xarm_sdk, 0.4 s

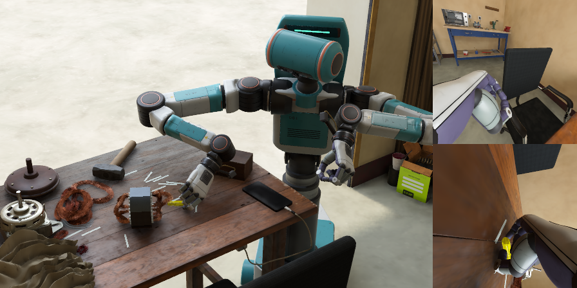R 498 -349 2, 12 -70 -71, 99 16 1, 11, tips 17 28 104, 17 71 106, 7 36 87, -9 31 78, -19 32 70. L 560 72 171, 40 -58 -71, -82 -57 1, 0, tips 17 -40 103, 20 -52 102, 7 -33 78, -8 -30 71, -17 -31 63. Camera 2106 51 1145, -86 -16 -49, -18 98 0
right.set_servo_cartesian([497.8, -349.2, 1.5, 179.0, 44.9, 98.7])
right.set_gripper_position(96)
right.move_thumb(16.6, 27.9, 104.0)
right.move_index(17.0, 70.8, 105.6)
right.move_middle(6.6, 36.0, 86.8)
right.move_ring(-8.9, 31.5, 78.1)
right.move_little(-18.6, 32.0, 70.2)
left.set_servo_cartesian([559.7, 72.0, 170.8, 179.5, -44.9, -54.6])
left.set_gripper_position(0)
left.move_thumb(17.2, -40.1, 103.3)
left.move_index(20.0, -51.8, 101.6)
left.move_middle(6.5, -33.3, 77.9)
left.move_ring(-8.2, -29.9, 70.6)
left.move_little(-17.2, -31.1, 62.7)

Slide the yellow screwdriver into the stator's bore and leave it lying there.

right.set_servo_cartesian([495.7, -349.9, -3.4, 180.3, 44.9, 99.7])
right.set_gripper_position(46)
right.move_thumb(17.9, 30.9, 104.0)
right.move_index(18.0, 64.6, 104.8)
right.move_middle(6.6, 36.1, 87.0)
right.move_ring(-9.0, 31.6, 77.9)
right.move_little(-17.4, 32.3, 70.9)
left.set_servo_cartesian([560.1, 71.6, 170.8, 179.5, -44.9, -54.6])
left.set_gripper_position(4)
left.move_thumb(17.6, -41.4, 102.6)
left.move_index(20.2, -51.4, 101.4)
left.move_middle(6.5, -33.4, 78.2)
left.move_ring(-8.9, -29.8, 69.7)
left.move_little(-16.6, -30.7, 63.3)
